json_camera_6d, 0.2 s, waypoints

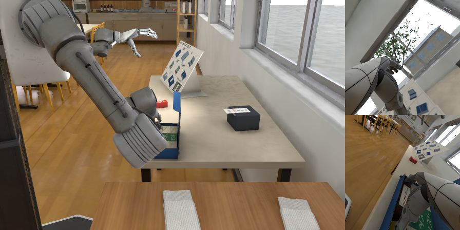R -98 86 1209, 3 90 42, 9 -43 90, 104, tips 7 -26 125, 25 126 127, 7 126 127, -19 154 108. L -134 -361 1567, 74 52 44, -66 68 32, 104, tips 8 17 129, 24 -120 130, 7 -120 131, -11 -121 127. Base. Camera 573, 0 -92 -39
{"right": {"position": [-0.098, 0.086, 1.209], "rotation": [-0.996, -0.011, 0.090, 0.086, -0.426, 0.901], "gripper": 0.104, "thumb": [0.007, -0.026, 0.125], "index": [0.025, 0.126, 0.127], "middle": [0.007, 0.126, 0.127], "ring": [-0.019, 0.154, 0.108]}, "left": {"position": [-0.134, -0.361, 1.567], "rotation": [0.131, 0.523, -0.842, -0.662, 0.678, 0.318], "gripper": 0.104, "thumb": [0.008, 0.017, 0.129], "index": [0.024, -0.120, 0.130], "middle": [0.007, -0.120, 0.131], "ring": [-0.011, -0.121, 0.127]}, "base": [0.000, 0.000, 0.000]}

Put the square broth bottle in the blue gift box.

{"right": {"position": [-0.098, 0.089, 1.209], "rotation": [-0.995, -0.026, 0.095, 0.097, -0.426, 0.899], "gripper": 0.104, "thumb": [0.007, -0.028, 0.125], "index": [0.025, 0.130, 0.123], "middle": [0.007, 0.130, 0.124], "ring": [-0.019, 0.152, 0.108]}, "left": {"position": [-0.133, -0.361, 1.567], "rotation": [0.130, 0.521, -0.844, -0.668, 0.675, 0.314], "gripper": 0.104, "thumb": [0.008, 0.018, 0.128], "index": [0.025, -0.120, 0.130], "middle": [0.007, -0.120, 0.131], "ring": [-0.011, -0.122, 0.126]}, "base": [0.000, 0.000, 0.000]}
